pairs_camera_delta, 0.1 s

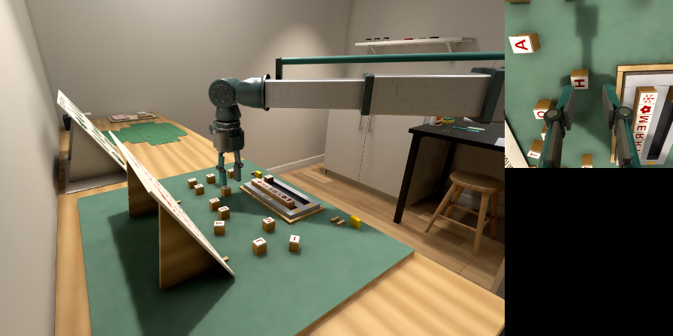R -61 26 736, 1 93 38, 83 -21 51, 32. Base. Camera 370, -1 -93 -38

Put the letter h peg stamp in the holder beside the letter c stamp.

position x=-10 y=+7 z=-2 rotation rx=+0.0 ry=-0.1 rz=+0.0 | base forward=+0 left=+0 turn_left=+0.0
